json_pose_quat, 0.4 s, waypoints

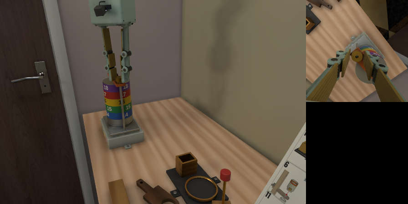R 543 678 1078, 0 0 -100, -67 74 0, 39. Camera 408 -43 1273, 31 87 -39, 94 -35 -3
{"arm": {"position": [0.543, 0.678, 1.078], "rotation": [0.002, 0.358, -0.934, 0.000], "gripper": 0.039}}

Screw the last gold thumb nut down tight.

{"arm": {"rotation": [0.002, 0.363, -0.932, 0.000], "gripper": 0.022}}
